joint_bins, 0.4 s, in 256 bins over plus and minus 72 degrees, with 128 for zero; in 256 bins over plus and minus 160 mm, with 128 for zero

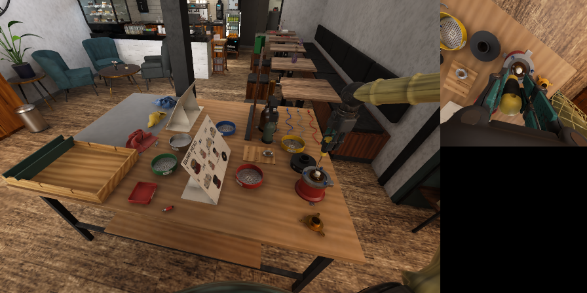R joints 166 60 -9 101 -64 -62 -74, 603 -671 303, 0 0 -100, -98 18 0, 31. Torso joints 760. Base. Head -16 40. Camera 132 -34 819, 74 -21 -64, -27 -96 -1

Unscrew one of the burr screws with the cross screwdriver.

124 114 119 129 144 141 204 1 127 128 128 128 128 128
